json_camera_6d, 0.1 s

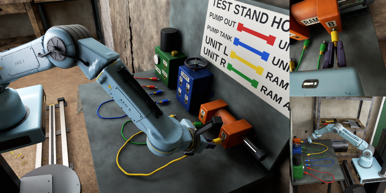R 201 146 609, 79 24 56, 36 56 -75, 9. Base. Camera 551, -2 -80 -60
{"arm": {"position": [0.201, 0.146, 0.609], "rotation": [0.498, -0.790, -0.357, 0.357, 0.562, -0.747], "gripper": 0.009}, "base": [0.000, 0.000, 0.000]}

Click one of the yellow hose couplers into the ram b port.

{"arm": {"position": [0.213, 0.143, 0.611], "rotation": [0.492, -0.795, -0.356, 0.355, 0.556, -0.752], "gripper": 0.000}, "base": [0.000, 0.000, 0.000]}
